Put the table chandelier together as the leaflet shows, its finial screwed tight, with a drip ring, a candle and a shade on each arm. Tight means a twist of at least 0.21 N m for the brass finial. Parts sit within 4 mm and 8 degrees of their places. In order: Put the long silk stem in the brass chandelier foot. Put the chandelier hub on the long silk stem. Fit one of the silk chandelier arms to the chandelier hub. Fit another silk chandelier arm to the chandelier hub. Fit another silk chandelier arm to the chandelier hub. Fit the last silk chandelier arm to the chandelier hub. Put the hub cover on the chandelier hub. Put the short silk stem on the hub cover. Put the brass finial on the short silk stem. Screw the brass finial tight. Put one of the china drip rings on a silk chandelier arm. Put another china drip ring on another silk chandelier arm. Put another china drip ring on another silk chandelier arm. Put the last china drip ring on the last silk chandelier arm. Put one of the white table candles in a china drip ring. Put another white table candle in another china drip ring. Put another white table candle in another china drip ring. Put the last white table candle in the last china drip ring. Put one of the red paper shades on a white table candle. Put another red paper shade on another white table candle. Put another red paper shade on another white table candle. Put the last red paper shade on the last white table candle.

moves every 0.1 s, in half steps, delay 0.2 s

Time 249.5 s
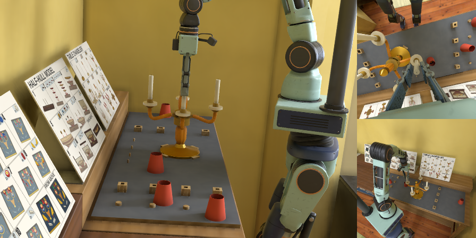C515 R510584668500600499502499400032e582466685

hold
R500498500
R500488500
R500474500
R500458500
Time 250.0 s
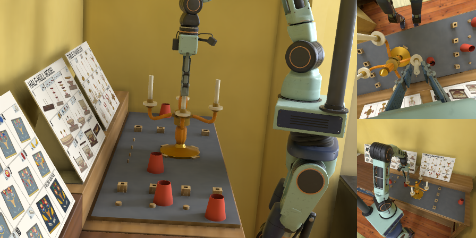C515 R510583668500600499502499400032e582465685

R498448497500500500538
R487454487
R474472471
R456500454
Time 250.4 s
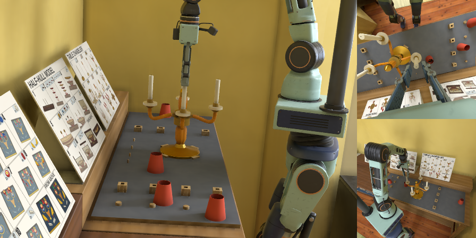C515 R509573666499600499502499400043e586464682

R443526441
R441548441
R447562446500498500500
R458576456
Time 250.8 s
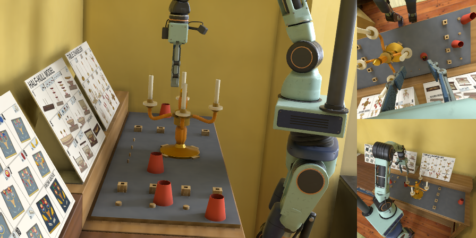C515 R498577655500600499502499400070e572469684

R466588465
R478594476501500502500
R487598487e444542498
R495602496
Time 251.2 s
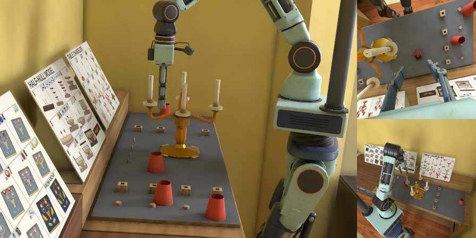C515 R491596646501600500503500400070e555479682

R498600501
R500592500
R502578499
R503554501
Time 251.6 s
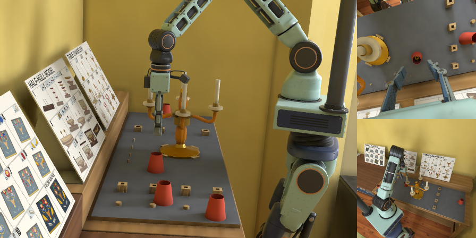C515 R490618646501600500503500400070e544489681

R501532502
R501516502
hold
hold
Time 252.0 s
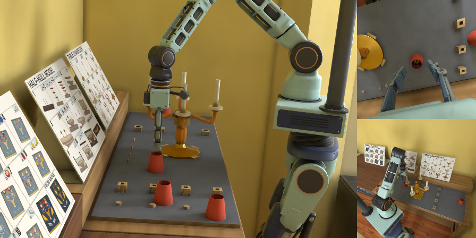C515 R490626646500600500503500400070e541493680

hold
hold
R497510499
R497522499500498500500
R500536500
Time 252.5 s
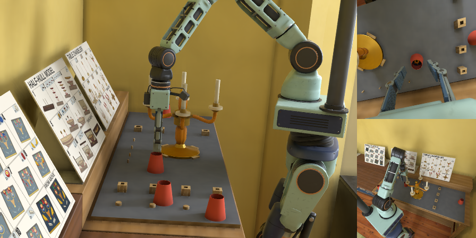C515 R490627646500600500503500400070e540493680

R500544500
R498538501
R499528498
R500514500
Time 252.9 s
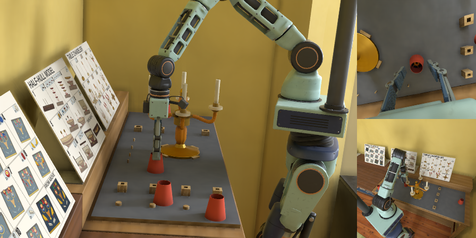C515 R490635646500600500504500400070e536498678

hold
hold
R500500500498500501473
hold
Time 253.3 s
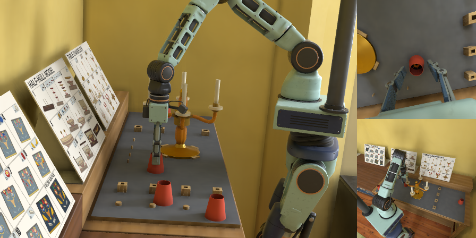C515 R490637646500600500504500400070e535499678

hold
hold
hold
hold
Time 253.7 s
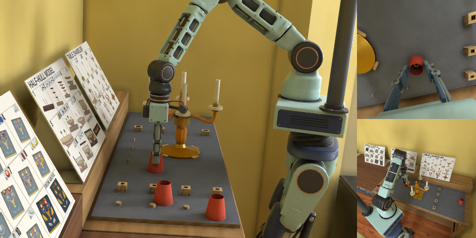C515 R490637646500600499504499400045e536499678

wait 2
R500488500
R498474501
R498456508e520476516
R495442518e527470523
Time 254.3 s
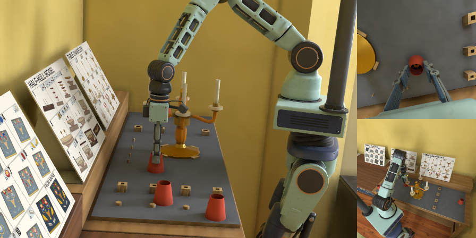C515 R490635646500600499504499400044e537497679

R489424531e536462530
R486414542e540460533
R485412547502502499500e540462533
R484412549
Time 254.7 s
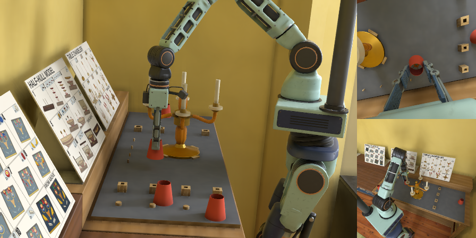C515 R488621651499600499504499400045e544489685

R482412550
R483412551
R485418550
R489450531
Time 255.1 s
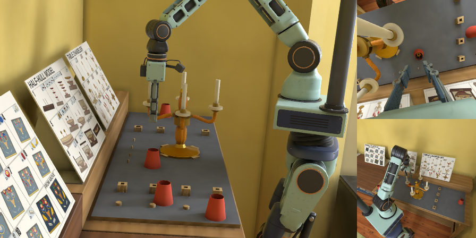C515 R484601662499600500503500400043e553482691

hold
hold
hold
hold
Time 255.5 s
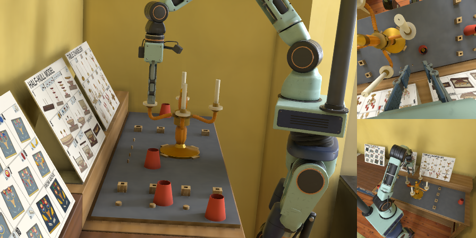C515 R482592667500600500503500400043e556481692

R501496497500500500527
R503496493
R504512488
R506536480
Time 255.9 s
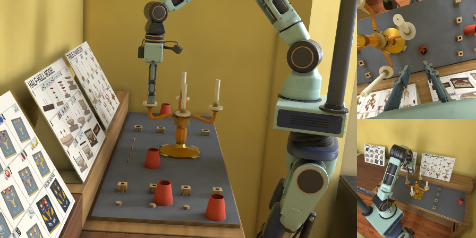C515 R482592666500600500503500400050e556480692

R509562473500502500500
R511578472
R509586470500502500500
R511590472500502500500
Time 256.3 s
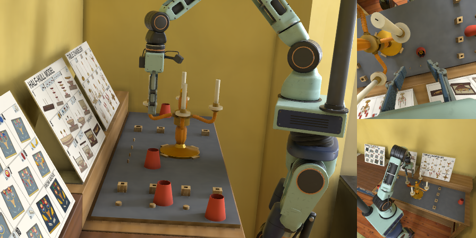C515 R484604661500600500502500400070e551484689

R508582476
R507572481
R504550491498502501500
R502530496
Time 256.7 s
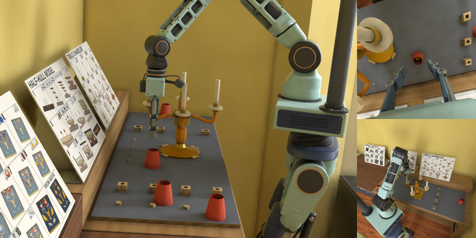C515 R486622656500600500501500400070e542492686

R502512499
hold
R500500500
hold
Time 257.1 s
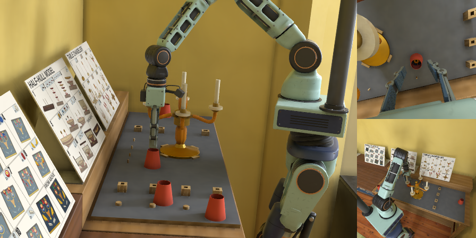C515 R487626655500600500500500400070e540493685

hold
R500510500
R500522500
R498536501e483522499
R498544501503500501500e479528497
R500540500e481524496
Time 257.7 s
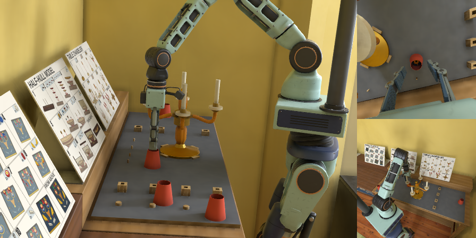C515 R487630655500600500500500400070e538496685

R500528500e488516496
R500512500e496506498
Re500502500
R500500500
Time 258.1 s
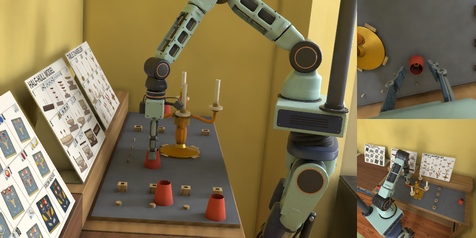C515 R486637655500600501500501400070e535500684

R501500502500500500473
hold
R500500500
hold
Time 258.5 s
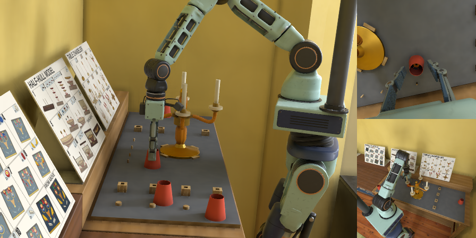C515 R486637655500600501500501400065e535500684

hold
hold
hold
hold
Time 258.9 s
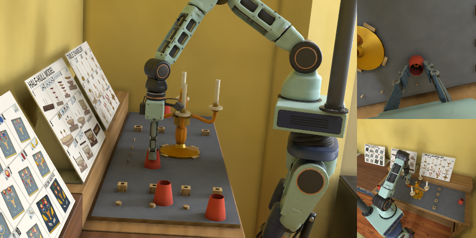C515 R486637655500600501500501400044e535500684

R500488500
R500472500
R499448506
R496428512
R491410523
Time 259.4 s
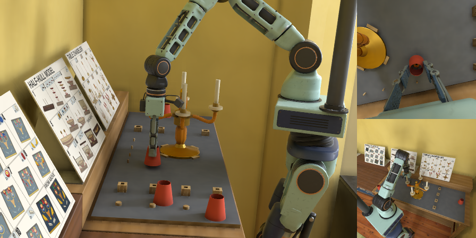C515 R486631656500600501500501400044e538496685

R489400531499500498500
R487398539
R486400542499498498500
R485402543
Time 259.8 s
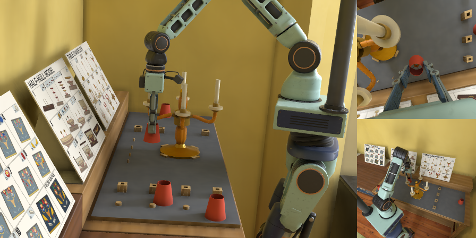C515 R484610662500600500500500400044e548486690

R484402546
R484402549
R482404550e528484518
R482406550
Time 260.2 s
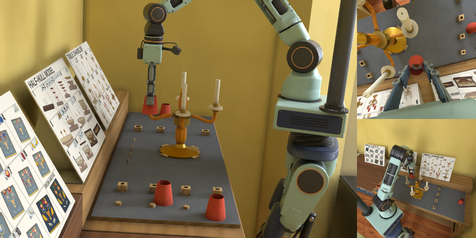C515 R480588672500600500501500400044e557480693

R482410554
R483418551
R485436543
R487466532
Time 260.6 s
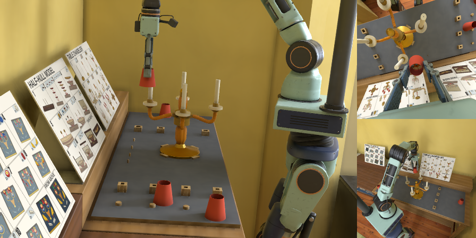C515 R477568683500600500501500400044e561478696

R493490519
R496500509500500500500
hold
hold
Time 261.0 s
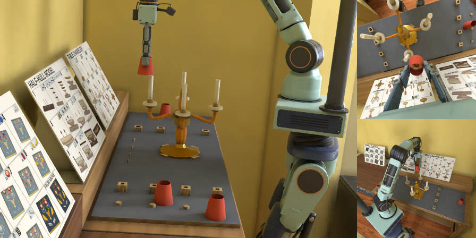C515 R475563688500600500501500400044e561478697

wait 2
R503502505507500496500
R506504513515500493500
R507506519521500492500
R511506524526500488500
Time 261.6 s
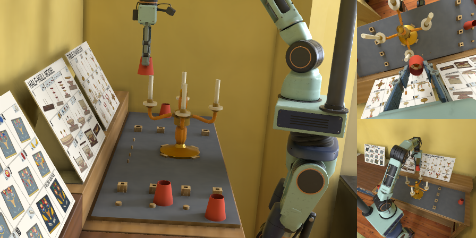C515 R475564689502600503501503400044e559479696

R510506520522500490500
R507506515516500492500
R505506508511500495500
R501506502
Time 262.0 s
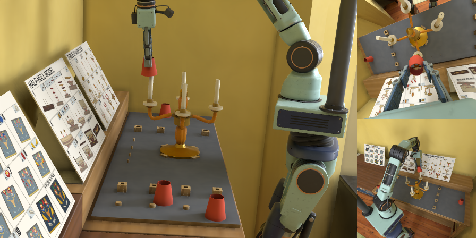C515 R477565693509598519502519402044e556480692

R500506500
R501508502
R500506504
R503502508496500500500
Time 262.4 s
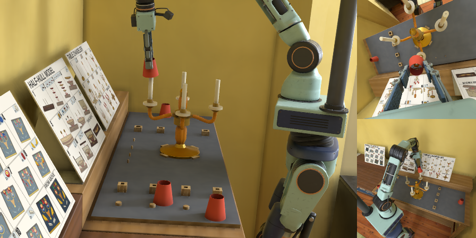C515 R477566694510597523502523403044e555481691

R506504510487500506500
R509504513477500512500
R507506515471500514500
R504506514473500513500
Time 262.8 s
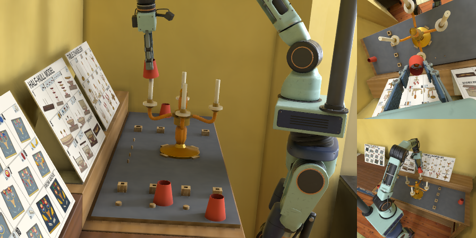C515 R479567696506599514501514401044e560478695

R503504508484500508500
hold
hold
hold
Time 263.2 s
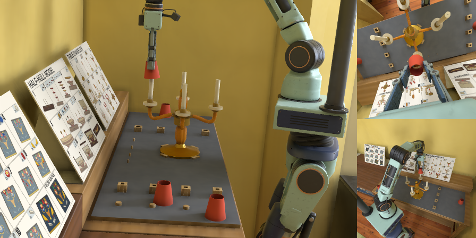C515 R479568698500600501501501400044e565477700

hold
R499506498
R499512498
R499516498
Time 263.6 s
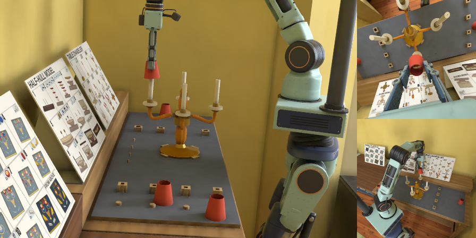C515 R479568698500600501501501400044e564477700

R500516500
R500510500
hold
R500504500
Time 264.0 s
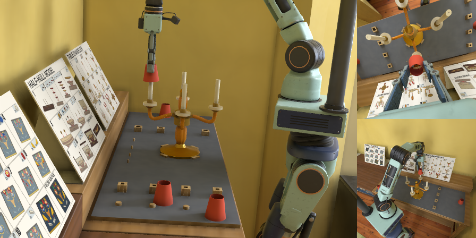C515 R479571698500600501501501400044e564477700

hold
R500504500500500500518
hold
hold
hold
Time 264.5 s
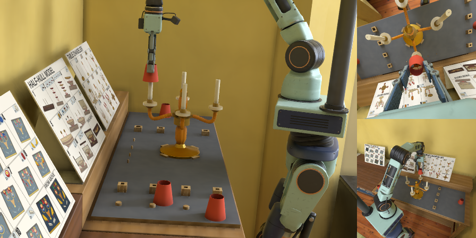C515 R479571698500600501501501400050e564477700

hold
hold
R500488500
R500472500
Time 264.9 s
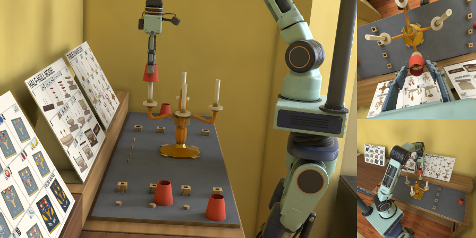C515 R479572698500600501501501400063e564477700

R501450497e510492501
R502438489500500500508
R506448468
R511470439
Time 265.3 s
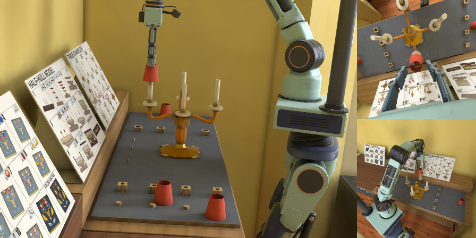C515 R479562697499600501501501400064e566475699

R513498416499498498500
R512520404
R511532403
R514540403500498500500
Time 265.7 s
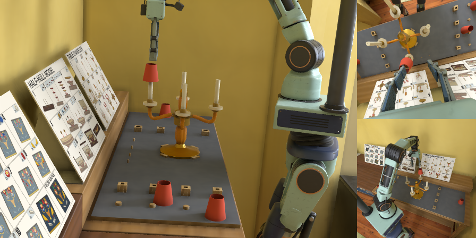C515 R482560680500600501502501400070e567473693

R514546408
R514548408498498501500
R513550409
R513552409
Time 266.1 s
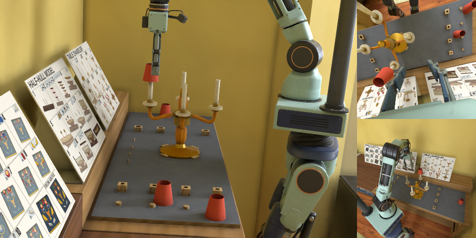C515 R486570659500600501503501400071e565473687

R512554411e470518479
R513556413500498500500
R512556414
R512558411498498501500
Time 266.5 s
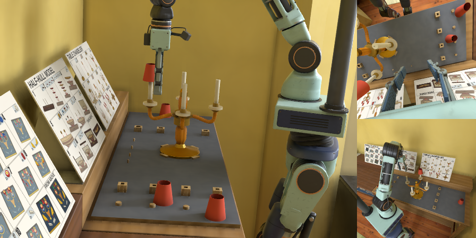C515 R489582640500600501504501400070e558477681

R513558413
R514560415498498501500
R511560417498498501500
R511562417
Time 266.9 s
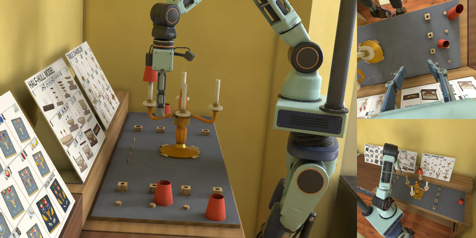C515 R492595621500600501505501400070e550483671

R513562416498498501500
R514562418
R511564417498498501500
R511566421e470552446
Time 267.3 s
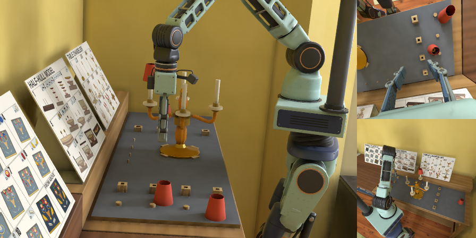C515 R495609602500600501506501400071e543492659

R511562429
R509556440
R505544459
R501528480
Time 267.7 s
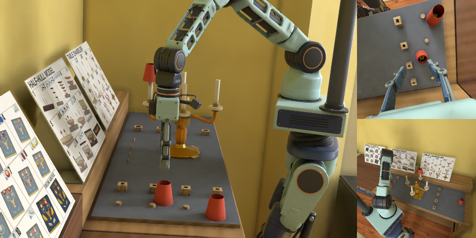C515 R498622586500600501507501400070e538503647

R500512493
hold
hold
hold
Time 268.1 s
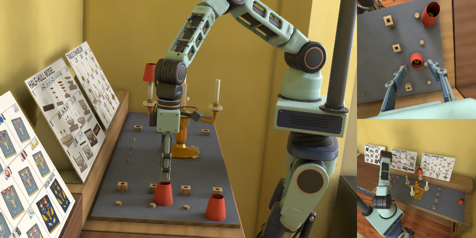C515 R498626584500600500507500400070e537506644

hold
R500510500
R502522499
R502536499
R500544500500498500500
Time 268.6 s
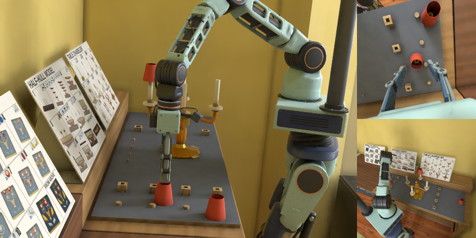C515 R498629584500600500507500400070e537507644

R500540500
R502528499
R502514499
hold
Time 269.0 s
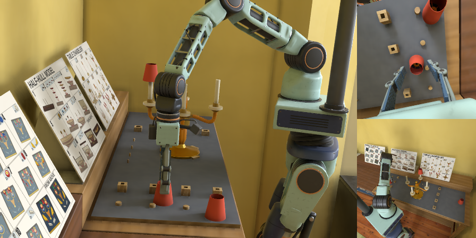C515 R499637584500600500507500400071e535512642

hold
R500500500500500500473
hold
hold
hold
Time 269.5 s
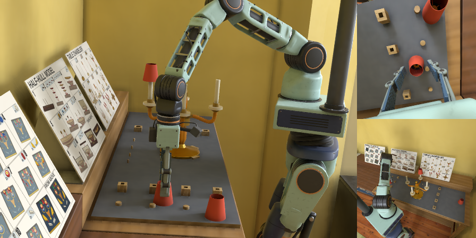C515 R499637583500600500507500400065e535512642

hold
R500500500500500500497
hold
hold
R500486500
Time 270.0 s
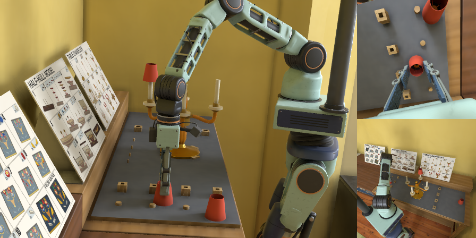C515 R499637583500600500507500400044e535512642

R499472503
R501458513
R503448527
R504432547e518444550
